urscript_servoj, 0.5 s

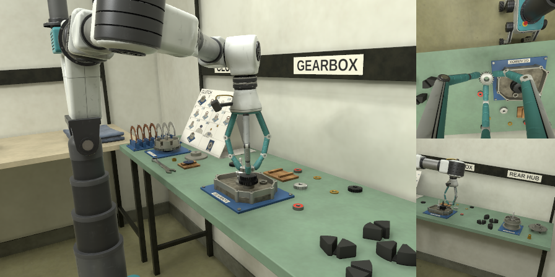R joints 78 94 -88 139 81 -82 -11, 347 -414 137, 1 0 -100, 56 83 0, 32, tips 0 -21 199, 22 12 199, -18 11 199. Torso joints 396. Base. Camera -119 -1145 416, 43 88 -22, 89 -45 -6
servoj([1.3529, 1.6492, -1.5375, 2.4297, 1.4175, -1.4237, -0.1883])
rq_move(209)
set_thumb([0.000, -0.021, 0.199])
set_index([0.022, 0.012, 0.199])
set_middle([-0.018, 0.011, 0.199])
set_torso([0.396])
set_base([0.000, 0.000, 0.0000])

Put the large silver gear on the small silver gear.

servoj([1.4581, 1.3055, -1.5639, 2.4097, 1.4600, -1.5164, 0.3359])
rq_move(231)
set_thumb([0.000, -0.010, 0.196])
set_index([0.006, 0.003, 0.194])
set_middle([-0.003, 0.005, 0.194])
set_base([0.000, 0.000, -0.0003])
